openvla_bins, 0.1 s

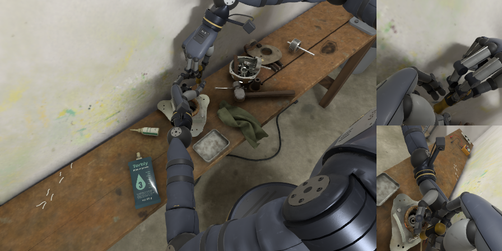R 34 -175 802, -1 48 88, -71 61 -34, 15, tips 15 31 124, 24 60 125, 7 61 125, -10 42 56, -22 41 51. L 29 -152 840, 67 -60 43, 74 60 -32, 29, tips 14 -25 125, 24 -69 125, 6 -69 125, -10 -41 66, -21 -39 60. Base. Camera 783, -3 -53 -85

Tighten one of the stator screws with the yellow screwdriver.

128 128 128 128 128 128 0 128 127 128 128 129 129 127 129 128 128 129 128 128 128 128 128 128 128 128 128 128 77 128 128 128 128 128 128 128 128 128 128 128 128 128 128 128 128 128 128
